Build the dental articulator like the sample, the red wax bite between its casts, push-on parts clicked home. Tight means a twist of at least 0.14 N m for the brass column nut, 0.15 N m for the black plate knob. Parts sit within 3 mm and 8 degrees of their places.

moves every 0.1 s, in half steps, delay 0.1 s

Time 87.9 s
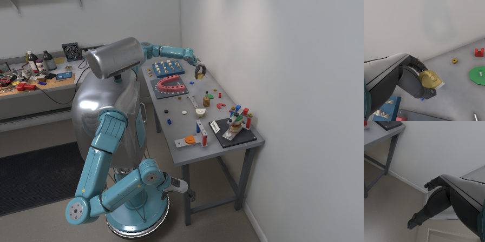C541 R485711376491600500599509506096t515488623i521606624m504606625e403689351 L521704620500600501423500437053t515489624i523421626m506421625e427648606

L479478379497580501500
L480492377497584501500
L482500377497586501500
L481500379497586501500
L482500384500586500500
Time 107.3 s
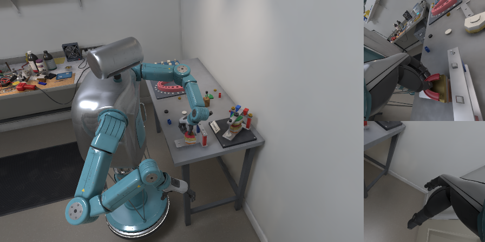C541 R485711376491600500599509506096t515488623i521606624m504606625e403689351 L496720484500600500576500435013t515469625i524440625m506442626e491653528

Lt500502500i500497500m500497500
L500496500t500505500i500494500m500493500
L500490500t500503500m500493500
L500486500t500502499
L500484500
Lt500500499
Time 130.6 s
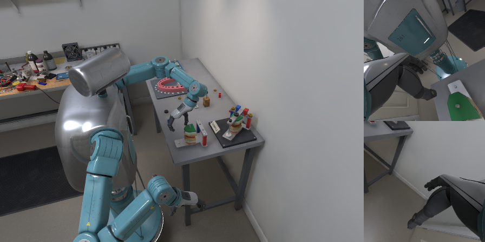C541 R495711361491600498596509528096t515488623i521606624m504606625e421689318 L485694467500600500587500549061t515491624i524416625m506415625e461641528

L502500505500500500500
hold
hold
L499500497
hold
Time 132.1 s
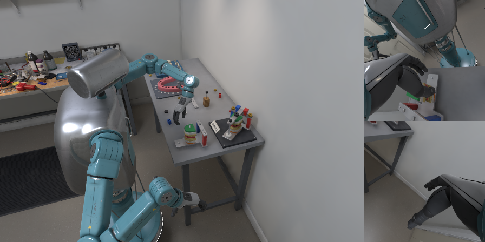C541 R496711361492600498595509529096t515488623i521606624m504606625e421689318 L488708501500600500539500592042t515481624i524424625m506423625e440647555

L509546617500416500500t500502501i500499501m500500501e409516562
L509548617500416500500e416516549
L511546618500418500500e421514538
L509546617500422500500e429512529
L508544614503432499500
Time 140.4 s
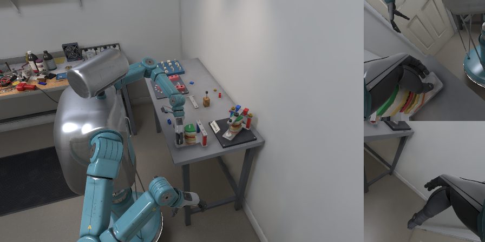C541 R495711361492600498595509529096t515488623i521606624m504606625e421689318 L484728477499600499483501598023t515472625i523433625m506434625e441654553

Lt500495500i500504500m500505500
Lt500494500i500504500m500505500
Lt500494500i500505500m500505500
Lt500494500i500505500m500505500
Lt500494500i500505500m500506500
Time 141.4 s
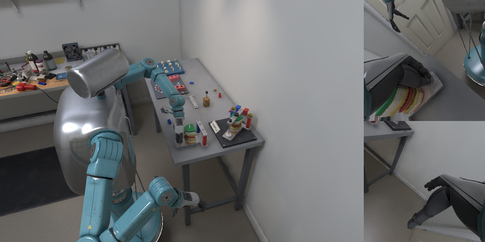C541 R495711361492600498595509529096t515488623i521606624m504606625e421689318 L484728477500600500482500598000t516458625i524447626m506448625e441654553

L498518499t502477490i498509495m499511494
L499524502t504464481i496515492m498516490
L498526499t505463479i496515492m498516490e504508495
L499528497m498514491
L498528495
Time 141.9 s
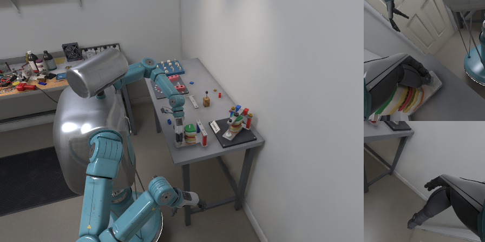C541 R495710361492600498595509529096t515488623i521606624m504606625e421689318 L485729478501600500482500598000t516452623i525450624m505458620e442654553

Lt504468481i495513494m499507495
Lt504477486i496508497
Lt504478486i496506498
L497518507t503479487i497505498m499506497
L499500508t502491494i499500500m500498501
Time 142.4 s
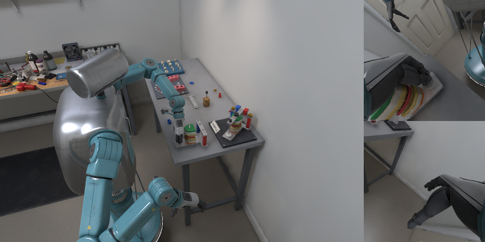C541 R495711361492600498595509529096t515488623i521606624m504606625e421689318 L484730476500600499482501598000t515443619i523456621m505459619e442655553

L499474508502498501500t501515503i502486503m501482505
L498432506500492500500t499532505i501477503m502473506
L500400511500482500500t500532506m501475506e478436521
L500398537500474500500t499534507i502480504e455434535
L499410569500470500500i502482504m501477510e435448542
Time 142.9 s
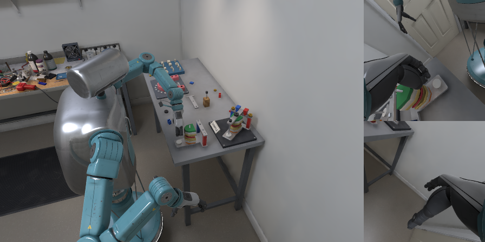C541 R495711361492600498595509529096t515488623i521606624m504606625e421689318 L484712480500600500471500596012t516464622i525435624m506440622e436644558

L499436600500468500500t499514502i499493501m500489503e414472550
L499464615500464500500e406488547
L499486621499460502500m500497500
L499494626500458500500
L501500626502456501500
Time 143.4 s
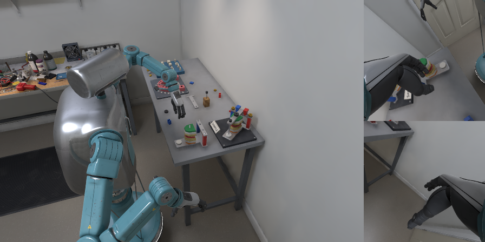C541 R495711361492600498595509529096t515488623i521606624m504606625e421689318 L484702510500600499440501580035t515478624i524428625m506429625e412641569

L501502626502456501500
L501502626502454501500
L499500626500454500500
L499500626500454500500
L499502626502454501500
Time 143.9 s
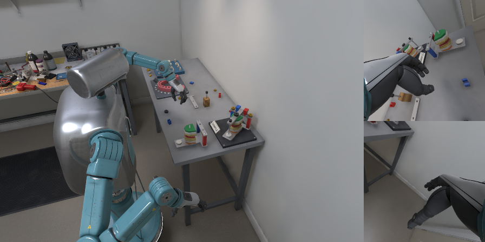C541 R495711361492600498595509529096t515488623i521606624m504606625e421689318 L484702544500600499413501549035t515478624i524428625m506429625e394644572

L500500624502454501500e469498502
L500500624500456500500
L499502626500458500500
L500510624502460501500
L501534611502462501500
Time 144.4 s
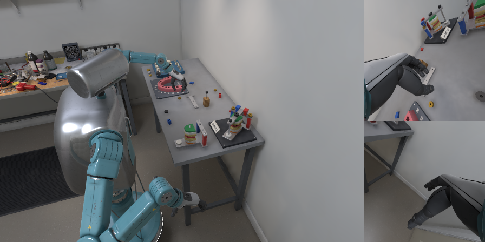C541 R495711361492600498595509529096t515488623i521606624m504606625e421689318 L483703577500600499401500511035t515478624i524428625m506429625e390645572

L502564594502464501500
L501592565503470499500
L502602538503474499500e530512500
L499590517503482499500
L502562505501490498500
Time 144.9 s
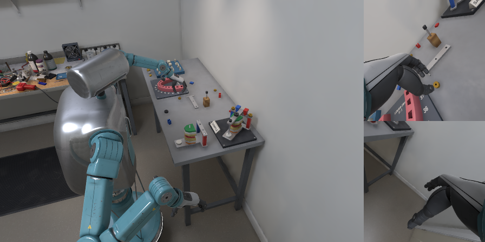C541 R495711361492600498595509529096t515488623i521606624m504606625e421689318 L483724593500600500401500485035t515478624i524428625m506429625e396648572

L498536499500496500500
hold
hold
hold
L503514499t500496500i500503500m500502500
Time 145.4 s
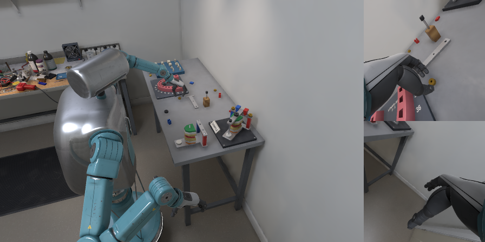C541 R495711361492600498595509529096t515488623i521606624m504606625e421689318 L483729593500600500401500483035t515478624i524428625m506429625e397649572

L503528499t500494500i500505500m500504500
L501532498i500505500m500504500
L501524498t500495500i500505500m500504500
L500514500t500496500i500505500m500505500
Lt500496500i500505500
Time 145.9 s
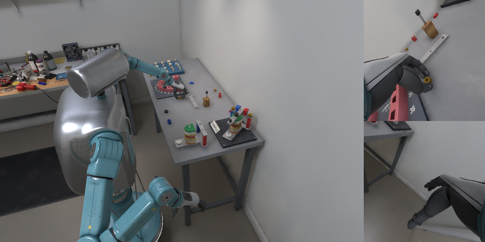C541 R495711361492600498595509529096t515488623i521606624m504606625e421689318 L483735592500600500401500483022t515471625i524435626m506434625e400651571

L500502500t500495500i500506500m500505500
Lt500495500i500506500m500505500
Lt500499500i500501500m500505500
Lt500495498i499502499m500501499
Lt501489497i499504498m500502498
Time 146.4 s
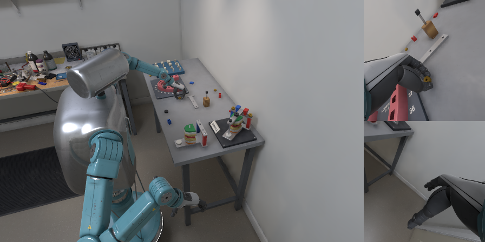C541 R495711361492600498595509529096t515488623i521606624m504606625e421689318 L483735592500600500401500483016t515471625i524440626m506439626e400651571

Lt501484496i499506498m500504498
L500498500500498500500t501485496i499506498m500505498
L501482498i499507498m500506498
L506462492500494500500
L524452469500484500500
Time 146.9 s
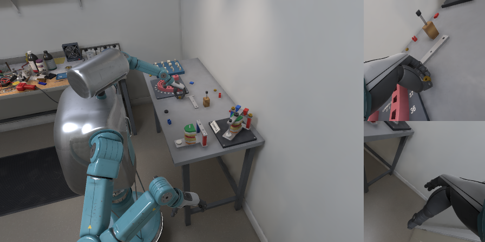C541 R495711361492600498595509529096t515488623i521606624m504606625e421689318 L484731592500600500402500481014t515468625i524440625m506438625e398650572

L543452444500474500500e513484499
L560458423500464500500e532496496
L569466414500454500500e553504492
L571470408500448500500e578502485
L568470405501444498500e593496476
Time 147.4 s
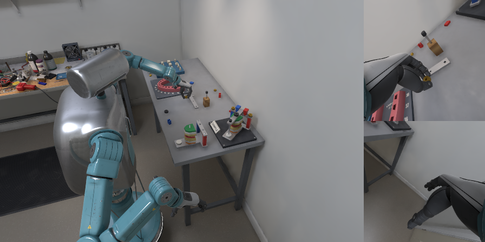C541 R495711361491600498595509529096t515488623i521606624m504606625e421689318 L499721572499600500414499449014t515468625i524441625m506438625e409648570

L562470400501440498500e606492464
L551470394500436500500e613492452
L541470392500436500500e612494441
L529470389500436500500e607494430
L518472386500438500500e601490421
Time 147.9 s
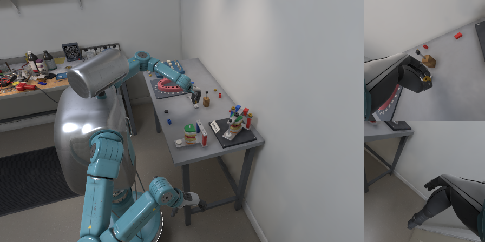C541 R496711361492600498595509529096t515488623i521606624m504606625e421689318 L512713544501600500454500411014t515468625i524441625m506438625e438646557

L512474384499440502500e594490411
L506472383500442500500e583492407
L499474383500446500500e574482401
L496476386500454500500e562466400
L497478394500462500500e549466404
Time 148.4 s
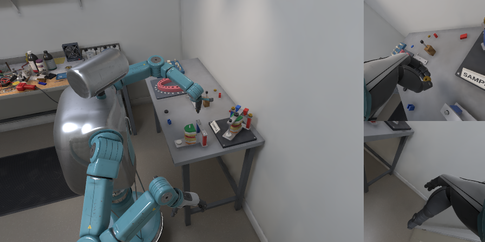C541 R495711361491600498595509529096t515488623i521606624m504606625e421689318 L513706513501600500503500400014t515468625i524441625m506438625e459642532

L498490417500474500500e534488423
L498502443499484502500e522506447
L499506471499492502500
hold
hold
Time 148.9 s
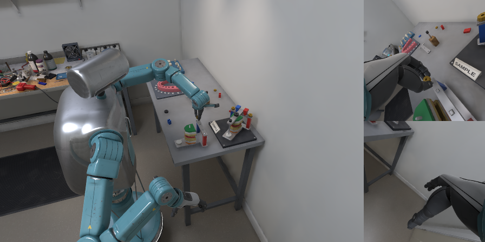C541 R495711361492600498595509529096t515488623i521606624m504606625e421689318 L513705500500600500517500401014t515468625i524441625m506438625e464641520

hold
L501504498m500507497
L502510496
L501514498
L500514500
L500514500
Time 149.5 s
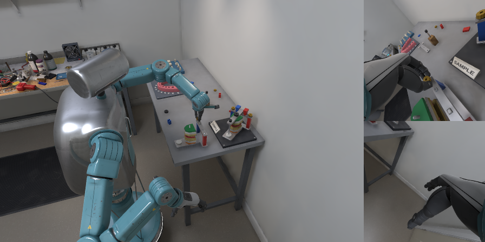C541 R495711361492600498595509529096t515488623i521606624m504606625e421689318 L513708500500600500517500401014t515468625i524441625m507438625e464642520

L500512500
hold
L500504500
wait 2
L498500499500518500500
L497498501500542500500
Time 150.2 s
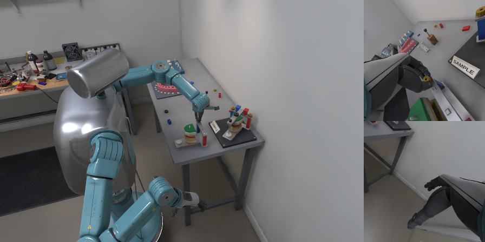C541 R495711361492600498595509529096t515488623i521606624m504606625e421689318 L513709500500600500516500401013t515468625i524441625m507438625e464643520

L497500501500572500500e480474548
L497500501500594500500
L499498502500604500500
L499500502499606502500e452474578
L499500502499608502500
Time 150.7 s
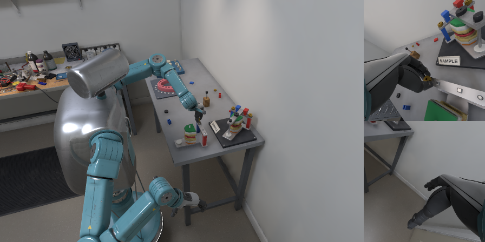C541 R495711361492600498595509529096t515488623i521606624m504606625e421689318 L513709500500600500444500417013t516468625i524440626m507439625e456636536

L499500502498608499500e443488574
L498500504498606499500
L498500504500604500500e443492558
L499500502500594500500
L499500502499584502500e471484523
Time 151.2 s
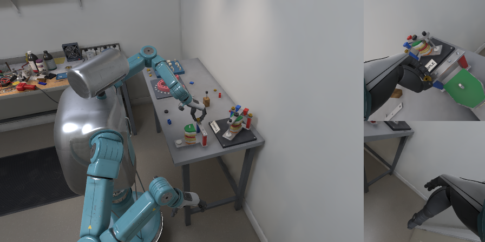C541 R496711361492600498595509529096t515488623i521606624m504606625e421689318 L512709500500600501400500499013t517468625i524440626m507439625e442634552

L499500502497576501500e484476508
L501500503498566499500
L501500503498560499500e494522510
L503500503500558500500e495560517
L503500503500564500500t499490497i498507498m499506498e498584514
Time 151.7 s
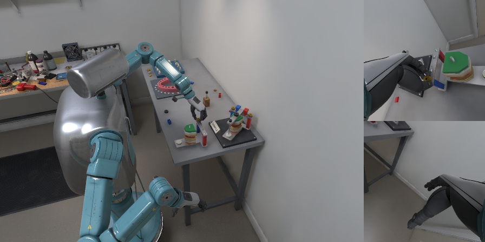C541 R495711361492600498595509529096t515488623i521606624m504606625e421689318 L512709500500600500419500559013t516467624i524440626m507438625e439637555

L501500503500574500500t499489497e506594502
L501500503500582500500t499488496m500506497e523582481
L503500503500592500500i499508497m500506497
L504500502500602500500
L502500501501606498500t498488496
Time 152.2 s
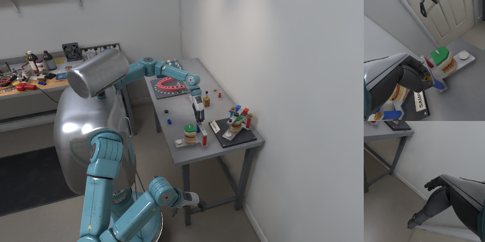C541 R495711361492600498595509529096t515488623i521606624m504606625e421689318 L512709500499600500479500598013t517467624i525439626m506438625e447654548

L502500501501606498500
L502500501503590499500e565490402
L503498499503568499500
L502498501503540499500
hold
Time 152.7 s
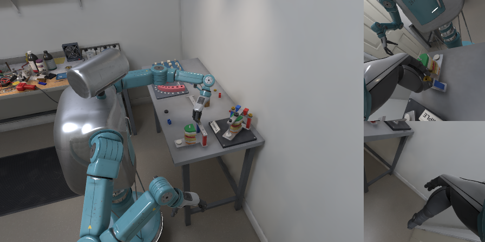C541 R496711361492600498595509529096t515488623i521606624m504606625e421688318 L513709500500600499553501584013t515468624i525440625m506439625e461654527

hold
hold
L503498499t500493498i499504499m500504499
Lt500499500i500501500m500501500
Lt500501500i500499500m500499500
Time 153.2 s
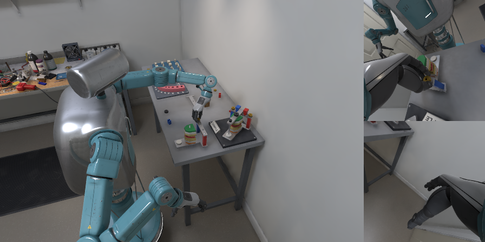C541 R495711361492600498595509529096t515488623i521606624m504606625e421689318 L513709500500600500556500583014t516468624i525440626m506438625e461654527

L501496498t500502500i500499500m500498500
L501492498500496500500t500502500i500498500
L500488500500490500500t500502500i500498500m500497500
L499488502500472500500t500504500i499494499m500496500e484490539
L499490502500450500500e469490563
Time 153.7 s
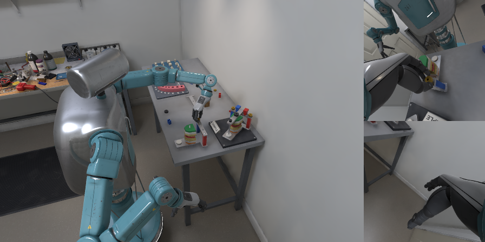C541 R495711361492600498595509529096t515488623i521606624m504606625e421689318 L513707500500600500551500586020t515471625i525437626m506435625e460653530

L499496502500426500500i499496500e450496583
L499498502500408500500
L497500501500400500500
L498500499498400499500e432480573
L499498497498406499500
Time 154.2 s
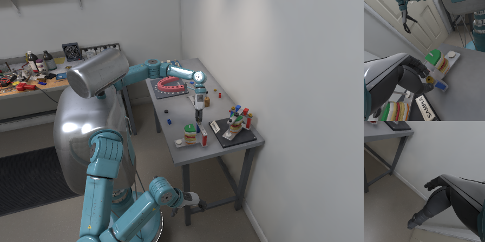C541 R495711361492600498595509529096t515488623i521606624m504606625e421689318 L513706500500600501479499598027t515474625i524432625m506433625e444650551

L498498499498412499500e458452537
L498500499498418499500
L498500499498426499500
L501500498498432499500e497452497
L501500498500432500500
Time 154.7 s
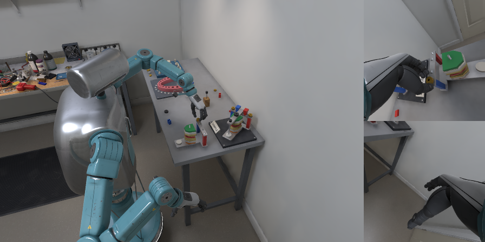C541 R495711361492600498595509529096t515488623i521606624m504606625e421689318 L512706500500600500418500558027t515474625i524432625m506433625e438638556

L499500497499428502500
L500500500498424499500
L502500501500416500500e531496472
L503498499500406500500
L503498497501398498500
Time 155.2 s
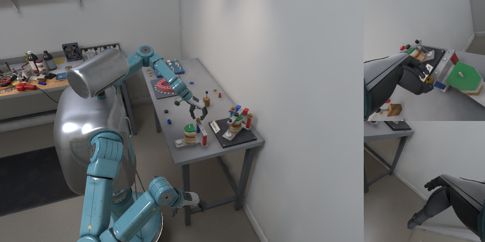C541 R495710361492600498595509529096t515488623i521606624m504606625e421689318 L512706500499600500400499492027t515474625i524432625m506433625e444635550

L501500498501396498500e560506434
L503500499500398500500
L501500498500398500500e553508427
L499504497500408500500
L498508499502424501500
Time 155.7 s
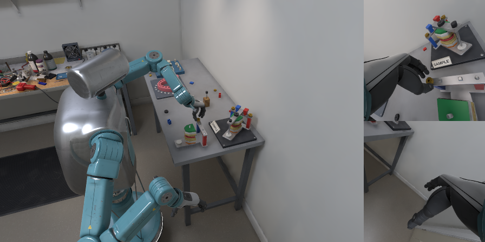C541 R496710361492600498595509529096t515488623i521606624m504606625e421689318 L513706499501600500446500416027t515474625i524432625m506433625e458638533

L500514500501452503500
L500516500500478500500
L500510500
L500504500500500500500
hold
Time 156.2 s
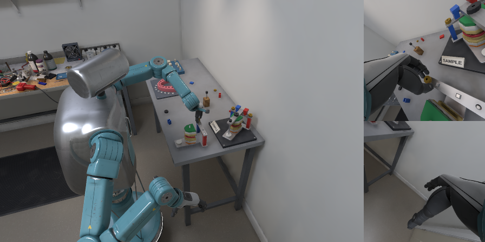C541 R495711361492600498595509529096t515488623i521606624m504606625e421689318 L513709499500600500474500403027t515474625i524432625m506433625e461641528

hold
Lt500497500i500502500m500501500
Lt500494500i500505500m500505500
Lt500494500i500505500
Li500505500m500505500
Lt500492498i499504499m500503499
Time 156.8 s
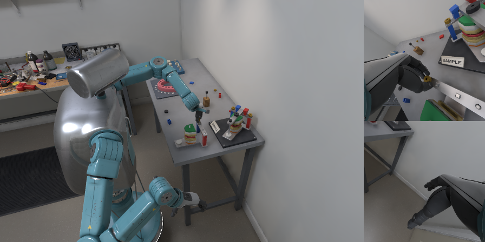C541 R495711361492600498595509529096t515488623i521606624m504606625e421689318 L513709499500600500474500404017t515469625i524437626m506437626e461641528

Lt502481493i498509497m500508496
Lt502479492i498509497m500509496
Lt501481493i499509497
Lt501483494
L499500502500516500500
L499500502500536500500t501484495i499508498e488488523
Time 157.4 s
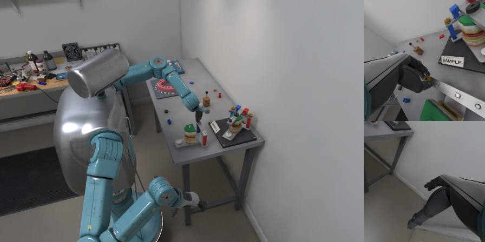C541 R495711361492600498595509529096t515488623i521606624m504606625e421689318 L512709499500600500470500405013t516466624i524439625m506438625e460641529

L499500502500564500500t500485495i499507498m500507497
L499500502500588500500e461478562
L499500502500604500500
L499500502500608500500t501483494i498507497m499508497e440484577
L499500502499608502500
